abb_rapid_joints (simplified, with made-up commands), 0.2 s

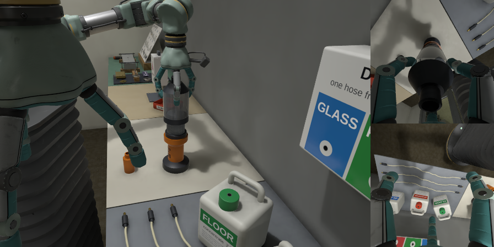R joints -24 133 31 111 -81 92 99, 405 -328 360, 0 0 -100, 0 100 0, 142, tips 0 -82 147, 71 41 147, -71 41 147. L joints 104 41 -95 107 -115 112 -51, 471 194 260, 0 0 -100, 17 -98 0, 72, tips 0 42 146, 40 -23 146, -38 -23 146. Torso joints 358. Base. Camera 546 -530 526, -5 90 -44, 100 7 2
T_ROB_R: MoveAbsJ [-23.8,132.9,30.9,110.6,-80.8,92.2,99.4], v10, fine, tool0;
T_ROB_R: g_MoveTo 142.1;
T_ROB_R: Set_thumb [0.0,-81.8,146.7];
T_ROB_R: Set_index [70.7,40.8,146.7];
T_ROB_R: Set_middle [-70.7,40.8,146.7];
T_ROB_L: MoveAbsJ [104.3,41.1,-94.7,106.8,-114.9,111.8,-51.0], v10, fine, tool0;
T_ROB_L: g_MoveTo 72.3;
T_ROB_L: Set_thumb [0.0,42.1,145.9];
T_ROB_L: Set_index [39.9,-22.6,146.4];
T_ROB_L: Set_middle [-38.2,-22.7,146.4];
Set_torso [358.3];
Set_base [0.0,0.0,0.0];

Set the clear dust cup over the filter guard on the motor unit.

T_ROB_L: MoveAbsJ [101.5,41.4,-95.1,108.0,-116.4,109.4,-49.1], v150, fine, tool0;
T_ROB_L: g_MoveTo 57.5;
T_ROB_L: Set_thumb [0.0,10.4,135.2];
T_ROB_L: Set_index [-1.6,0.7,127.6];
T_ROB_L: Set_middle [2.6,-0.3,127.4];
Set_base [0.0,0.2,0.0];
